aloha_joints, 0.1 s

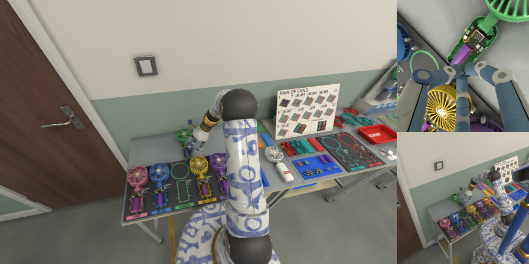R joints 6 41 0 96 35 54 53, 554 62 57, -5 47 -88, 10 -87 -48, 7, tips 0 -10 145, 11 5 146, -12 6 146. Torso joints 504. Base. Camera 41 135 731, 67 -14 -73, -20 -98 0
[0.111, 0.708, -0.007, 1.684, 0.617, 0.948, 0.924, 0.05, 0.000, -0.010, 0.145, 0.011, 0.005, 0.146, -0.012, 0.006, 0.146, 0.504, 0.000, 0.000, 0.000]

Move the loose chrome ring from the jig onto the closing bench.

[0.106, 0.747, -0.019, 1.629, 0.648, 0.927, 0.986, 0.03, 0.000, -0.010, 0.145, 0.008, 0.005, 0.145, -0.009, 0.005, 0.145, 0.504, 0.000, 0.000, 0.000]
